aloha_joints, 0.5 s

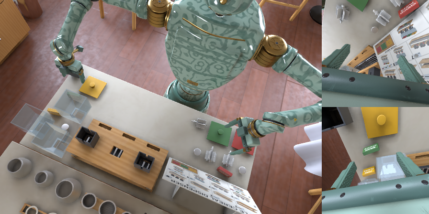R joints 93 94 -102 99 111 -81 25, 371 -559 176, 11 1 -99, -5 100 0, 92. L joints 93 77 -90 131 111 -74 11, 393 244 255, 19 -37 -91, 89 45 0, 110. Torso joints 330. Base. Camera 792 16 1153, -42 -10 -90, -38 92 7
[1.616, 1.342, -1.577, 2.293, 1.934, -1.289, 0.187, 1.00, 1.622, 1.643, -1.775, 1.725, 1.932, -1.405, 0.434, 0.84, 0.330, 0.000, 0.000, 0.000]

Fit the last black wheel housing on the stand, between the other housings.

[1.626, 1.346, -1.571, 2.299, 1.945, -1.300, 0.194, 1.00, 1.565, 1.762, -1.836, 1.554, 2.006, -1.386, 0.107, 0.84, 0.327, 0.000, 0.000, 0.000]
